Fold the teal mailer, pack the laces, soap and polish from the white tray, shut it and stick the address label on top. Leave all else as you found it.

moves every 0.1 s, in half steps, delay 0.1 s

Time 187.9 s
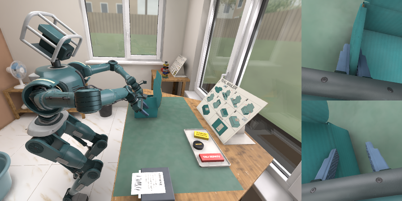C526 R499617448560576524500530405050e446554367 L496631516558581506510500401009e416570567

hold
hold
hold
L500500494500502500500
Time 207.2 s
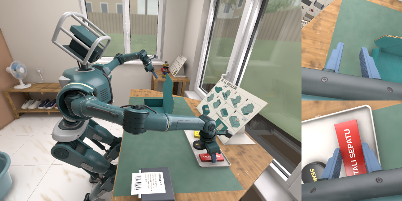C526 R579631369536593502505500400039e487567349 L516583529557582506511500401032e430557573

R446420542e468438467
R418442561
R402456573498498501500
R397460577
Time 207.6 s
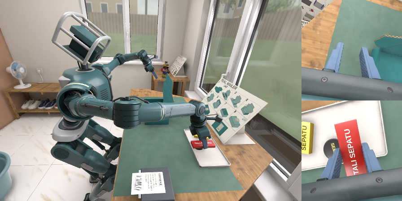C526 R566618378536593502505500400039e482557343 L516583529557582506511500401032e430557573

R397462580
R398464578501498502500
R397462580
R398462578e488464505
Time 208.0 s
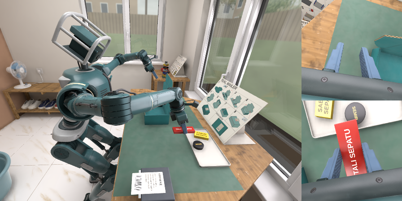C526 R542609397536593503507500400039e475549338 L516582529557582506511500401032e430557573

R401464578e496462517
R406468584498498501500e504460529
R427480599e523462554
R451494614e541464584
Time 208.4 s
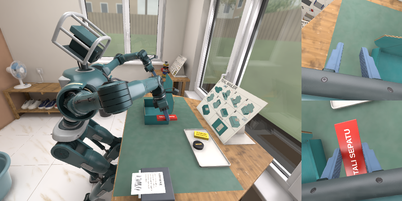C526 R523602415536593502508500400039e476540344 L516582529557582506511500401032e430557573

R475508623501498502500e550472603
R484514628e548482612
R488516630e543492619
R491516633500498500500e536500626
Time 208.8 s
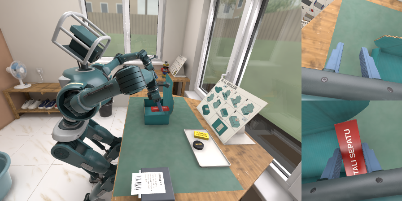C526 R518605441535593503509500400039e485536368 L516583529557582506511500401032e430557573

R491516633e526506626
R491514633502498499500e516512624
R493514631e507520624
R491514627502498499500e498524619
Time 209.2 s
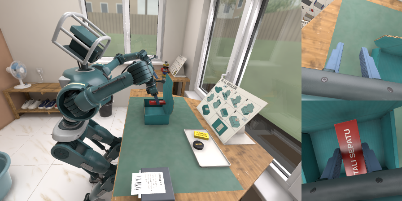C526 R516608469536593503509500400039e489538395 L516582529557582506511500401032e430557573

R493512604
R495508576
R500504540502498499500
hold
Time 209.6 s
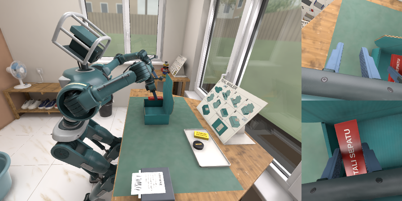C526 R514610486536593504510500401039e487543411 L516583529557582506511500401032e430557573

hold
hold
hold
hold
R495538497500504500500
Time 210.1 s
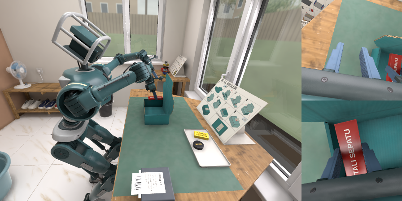C526 R514610486536593504511500401039e487543411 L516582529557582506511500401032e430557573

R491576492500508500500
R490594495
R496586498
R497566500
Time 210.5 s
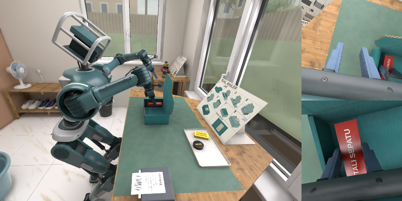C526 R513627485536593503507500400039e489550413 L516582529557582506511500401032e430557573

R499546498500502500510
R500522500
hold
hold
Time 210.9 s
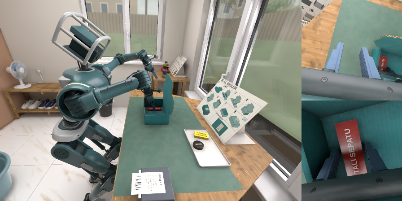C526 R513633485536593502506500400049e490553415 L516582529557582506511500401032e430557573

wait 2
R496452498
R489404496500500500517
R482376489501504502500e482428470
R481380472501510504500
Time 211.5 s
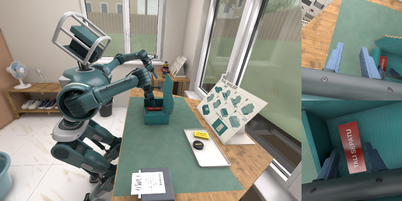C526 R511620485536593503506500400057e488544411 L516582529557582506511500401032e430557573

R486406432504524510500
R494438393508540515500
R502462371509550519500
R502470365509552519500
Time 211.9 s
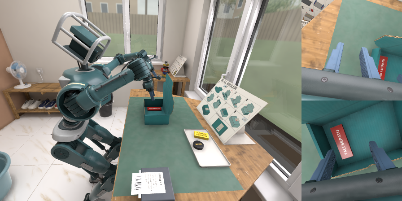C526 R509602468529596500485505401066e487535392 L516583529557582506511500401032e430557573

R503474364509552519500e487488373
R508476366507546517500e477494377
R520478368506530513500e471506379
R534482369505516509500e467518383
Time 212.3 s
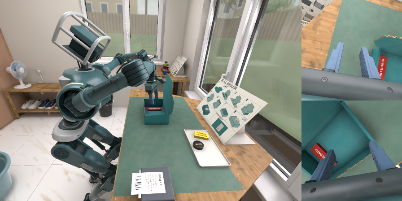C526 R511596440516599499453507412066e483534365 L516582529557582506511500401032e430557573

R544484371505506506500
R552486377504502505500
R576496399497502503500
R602508422490504501500
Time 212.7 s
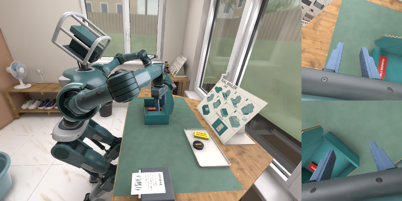C526 R521592414512599502449508415066e478540347 L516582529557582506511500401032e430557573

R621522453483504502500e536510548
R632528472479504500500e553512581
R634532486476502497500e557520602
R630536490479500494500e554532607
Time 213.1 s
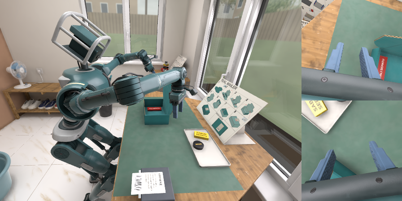C526 R546597404511599490446498416066e487544361 L516583529557582506511500401032e430557573

R620554507487484485500
R609576524493466477500
R583580534498460473500
R557566535503462476500
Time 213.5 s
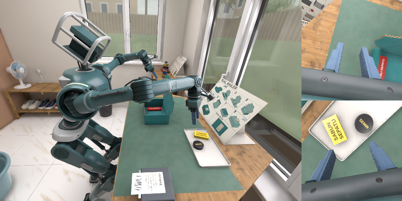C526 R570609406523596485458496409066e494554374 L516583529557582506511500401032e430557573

R531540526502474485500
hold
R502502506500498497500
hold
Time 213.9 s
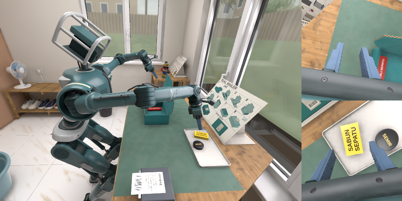C526 R575616410534594490472499404066e495557374 L516582529557582506511500401032e430557573

R503504500
R506530498
R512562495500502500500
R516572494
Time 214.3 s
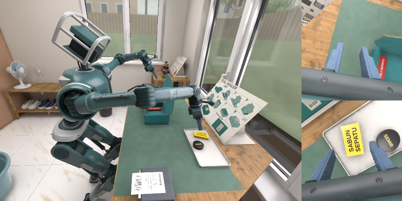C526 R576620410534593490472500404066e496560375 L516582529557582506511500401032e430557573

R517562495
R514546495
R510532496
R506516498
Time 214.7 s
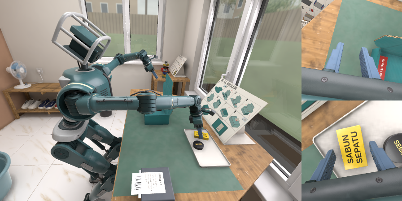C526 R580632409534593489471500404066e497567378 L516582529557582506511500401032e430557573

hold
hold
R500500500500500500477
R500500500
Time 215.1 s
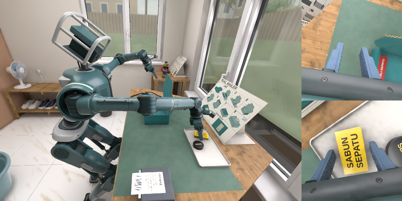C526 R580633408534593489471500404066e497568378 L516582529557582506511500401032e430557573

hold
hold
hold
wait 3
R496462495
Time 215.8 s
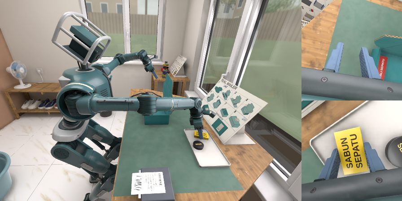C526 R580633408534593489471500404046e497568378 L516582529557582506511500401032e430557573

R490424485
R477402464
R463406445
R452408433e459436414
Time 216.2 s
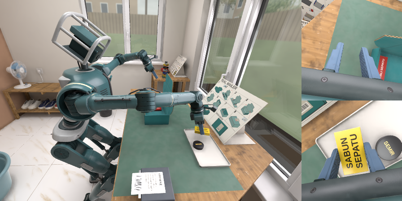C526 R577618403534593489471500404046e493557368 L516583529557582506511500401032e430557573

R440416438500498500500e452442415
R418436470500494500500e450450422
R403464513500488500500
R394482542498486501500
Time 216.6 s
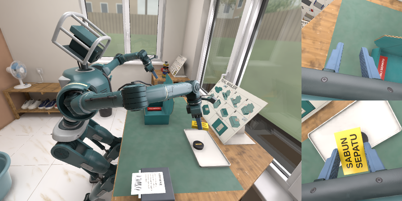C526 R565604394535593490473500404046e486548354 L516582529557582506511500401032e430557573

R396494557500484503500
R395500562501484502500
R391502566500484500500e483478493
R392500565500484500500
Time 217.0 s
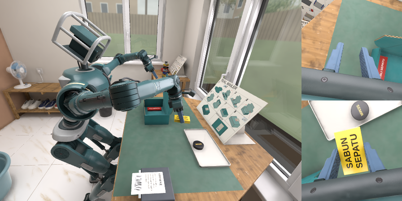C526 R540601406536593495485500401046e479542347 L516583529557582506511500401032e430557573

R393500567500484503500
R393500567500484503500
R395500568500484500500e502474527
R399504570500484500500e506470540
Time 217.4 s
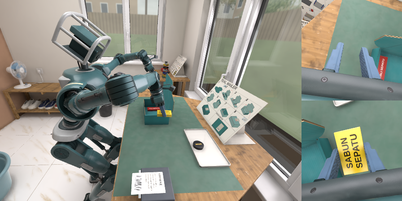C526 R517601420536593499497500400046e478537350 L516583529557582506511500401032e430557573

R411508575501486502500e515472556
R456522589501490502500e533486583
R502538602501494502500e545504604
R529558597501496502500
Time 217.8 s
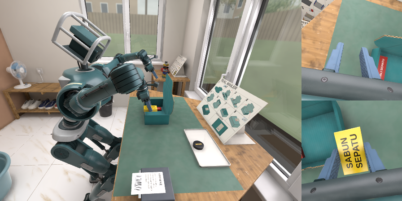C526 R503605437536593502505500400046e484534366 L516582529557582506511500401032e430557573

R533576580
R524594548
R511604519
R503592503
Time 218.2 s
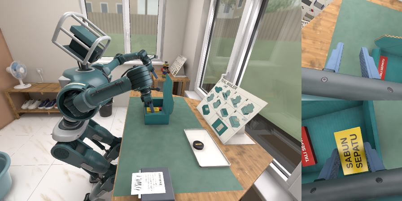C526 R509622451536593502507500400046e492544381 L516583529557582506511500401032e430557573

R502564499500500500509e513528515
R502534499
R500512500
hold
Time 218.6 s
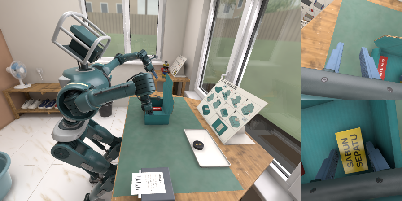C526 R509633451536593502506500400055e493548383 L516582529557582506511500401032e430557573

hold
hold
R496454498
R492410497
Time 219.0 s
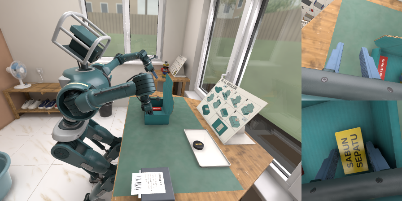C526 R509633451535594502507500400055e493548383 L516583529557582506511500401032e430557573

R488384492
R489386478500500500522
R510418441
R533456404500498500500e466490397
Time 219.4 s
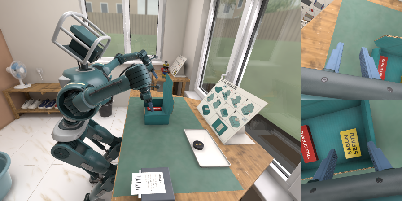C526 R508608445536593503507500400069e487536371 L516583529557582506511500401032e430557573

R546486385e462510387
R550496381e461524388
R553502382498498501500e459534398
R559504385e459536411
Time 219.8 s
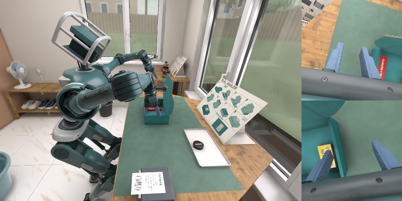C526 R518606421536593504508501400077e478541348 L516582529557582506511500401032e430557573

R575512400e470536436
R595520414500498500500e487534464
R607526428
R610526438
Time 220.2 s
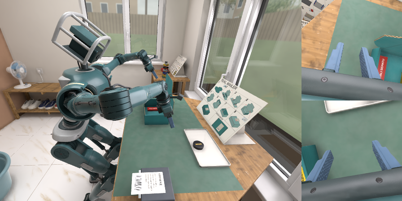C526 R537609402535594504510501400077e475548338 L516583529557582506511500401032e430557573

R613528441499498498500
R611528445
R594524455
R567516468
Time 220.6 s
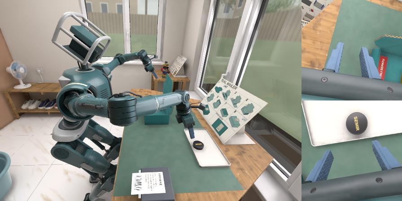C526 R559615390535594504511500401077e481554342 L516583529557582506511500401032e430557573

R537508484
hold
hold
hold
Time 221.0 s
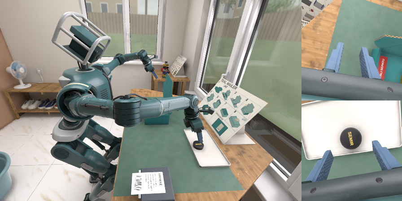C526 R564616387536593504511500401077e482556344 L516582529557582506511500401032e430557573

hold
hold
R511532504e511508512
R522562504e521522521
R527574506e524532524
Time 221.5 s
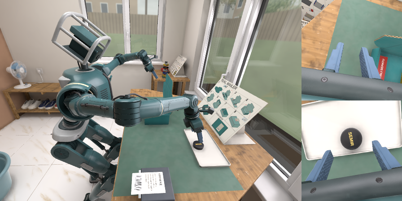C526 R565620388536593504511500401077e484558346 L516582529557582506511500401032e430557573

R524564503e520528523
R515546502e514522517
R511530501
R506514500
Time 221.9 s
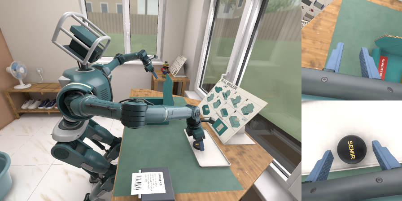C526 R570632389536593504511500401077e487563350 L516582529557582506511500401032e430557573

R503504500
hold
R500500500500500500476
hold
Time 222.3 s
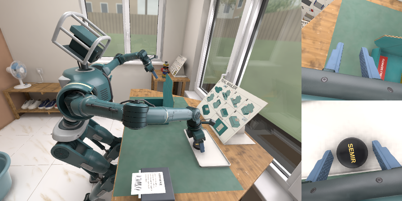C526 R570633389536593504511500401072e488563350 L516583529557582506511500401032e430557573

hold
hold
hold
hold
R500500500500500500496
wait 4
R491462505
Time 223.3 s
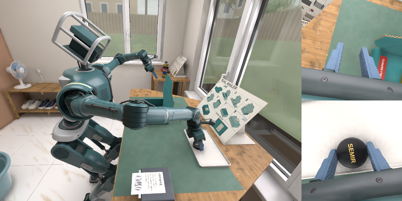C526 R570633389536593504511500401056e488563350 L516582529557582506511500401032e430557573

R478426511
R450410525
R422424539
R409432545
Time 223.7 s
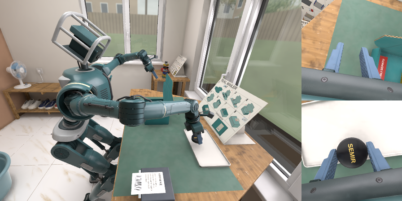C526 R563620392536593504511500401056e483555345 L516583529557582506511500401032e430557573

R406436548
R405440549500502503500e473456487
R402440552e473454494
R400440550500502500500
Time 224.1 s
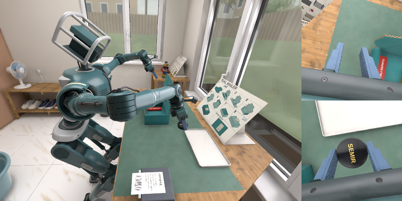C526 R543606402536593503510500400056e477546341 L516582529557582506511500401032e430557573

R403442553500502500500
R419456571
R436476593
R466506610498502501500e539466588
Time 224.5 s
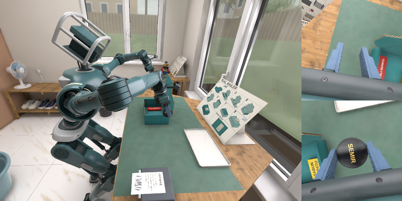C526 R524596416536593503509500400056e476538347 L516582529557582506511500401032e430557573

R492528619e550478605
R505538621e551494613
R506538617503500500500e544506611
R508536615
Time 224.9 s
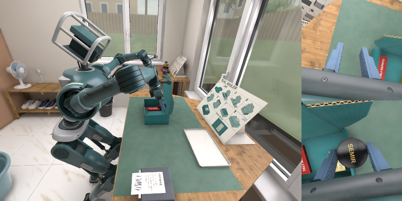C526 R522601440535593502508499400056e486536370 L516583529557582506511500401032e430557573

R508540618502502499500
R507554611
R504572595
R503594558
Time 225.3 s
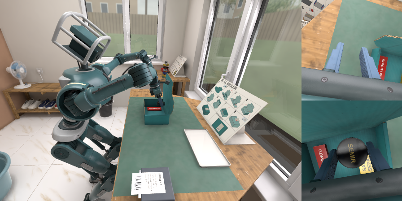C526 R522611464536593502507499400056e491542393 L516583529557582506511500401032e430557573

R501604523
R501592502e511540519
R502562499500500500510
R500532500500500500500
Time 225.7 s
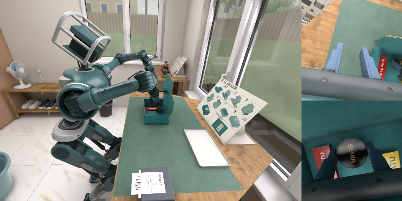C526 R523631469536593502507500400056e493551399 L516583529557582506511500401032e430557573

hold
hold
R502500499
hold
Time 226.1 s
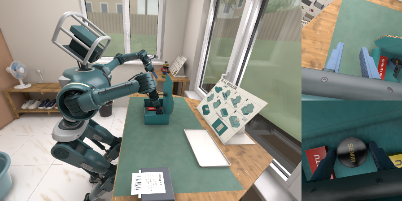C526 R523633469536593502507500400066e494552400 L516582529557582506511500401032e430557573

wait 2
R500496500 L500496500
R500484500e500484497 L500484500e500484500
R500466500e500466497 L500468500e500466500
R500452500e500454497 L500452500e500454500
